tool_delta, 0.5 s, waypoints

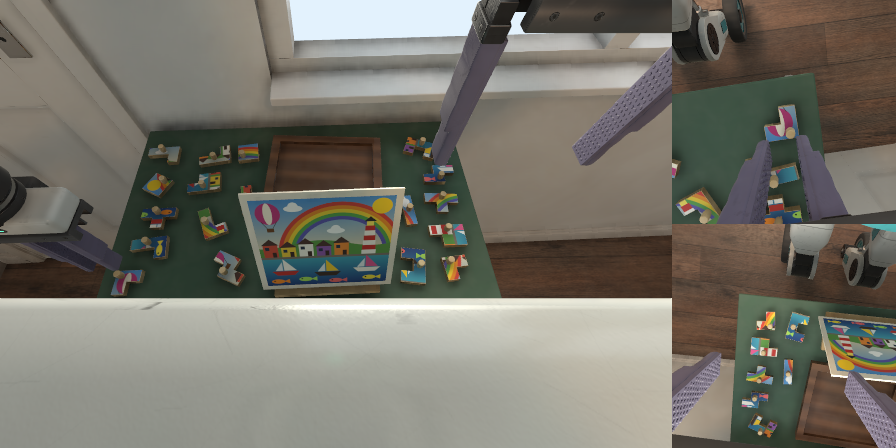R 170 219 198, 0 100 0, -100 0 0, 128. L -365 444 170, 0 100 0, -100 0 -4, 27. Base. Head 0 62. Camera 523, 0 88 47, 100 0 0

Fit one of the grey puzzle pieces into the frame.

R500500500 L501508548499499499500 B500500500 E499500
